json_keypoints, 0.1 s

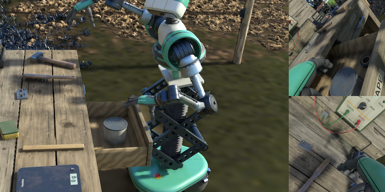R 539 34 1175, 0 0 -100, 100 0 0, 96, tips 15 -12 123, 21 106 124, 4 106 125, -13 107 122, -28 104 102. L 290 398 868, 26 -9 -96, -69 68 -25, 96, tips 14 27 114, 22 -122 114, 4 -122 115, -13 -122 112, -28 -116 93. Camera 699 1973 1859, -23 -85 -48, -97 21 9
{"right": {"points": [539.0, 33.5, 1295.1, 480.8, 33.6, 1175.2, 596.8, 33.5, 1175.0], "thumb": [14.9, -12.0, 123.1], "index": [21.1, 105.6, 124.2], "middle": [3.9, 106.3, 125.3], "ring": [-12.6, 106.7, 121.6], "little": [-28.2, 104.3, 102.2]}, "left": {"points": [258.6, 408.9, 983.3, 249.6, 437.2, 853.3, 329.9, 358.7, 882.5], "thumb": [14.4, 26.8, 114.1], "index": [21.6, -121.5, 114.0], "middle": [3.5, -121.6, 115.4], "ring": [-13.0, -122.4, 112.1], "little": [-28.3, -116.1, 93.2]}}

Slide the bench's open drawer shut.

{"right": {"points": [539.3, 33.4, 1295.0, 481.3, 33.4, 1175.1, 597.3, 33.4, 1175.0]}, "left": {"points": [201.4, 436.2, 969.0, 197.5, 462.5, 838.4, 284.1, 393.8, 873.4], "thumb": [14.3, 28.2, 114.0], "index": [21.5, -121.5, 114.0], "middle": [3.6, -121.4, 115.5], "ring": [-13.0, -122.5, 112.0], "little": [-29.0, -118.5, 90.8]}}
